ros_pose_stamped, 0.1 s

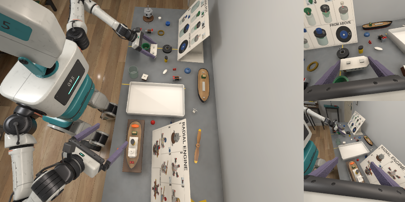R 410 -166 348, 19 73 -65, 97 -24 2, 128. L 371 524 62, 75 18 -64, 23 -97 -1, 107. Base. Camera 602 -244 1004, -12 38 -92, 95 31 1
right_pose: {position: {x: 0.4099, y: -0.1664, z: 0.3480}, orientation: {x: -0.713, y: -0.565, z: -0.334, w: 0.249}}
right_gripper: {position: 0.1280}
left_pose: {position: {x: 0.3715, y: 0.5243, z: 0.0624}, orientation: {x: -0.898, y: -0.105, z: -0.423, w: 0.053}}
left_gripper: {position: 0.1070}
base: {forward: 0.0000, left: 0.0000, turn_left: 0.000}

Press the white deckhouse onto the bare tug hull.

right_pose: {position: {x: 0.4098, y: -0.1666, z: 0.3481}, orientation: {x: -0.713, y: -0.565, z: -0.334, w: 0.249}}
left_pose: {position: {x: 0.3729, y: 0.5242, z: 0.0627}, orientation: {x: -0.898, y: -0.106, z: -0.423, w: 0.052}}
left_gripper: {position: 0.0971}
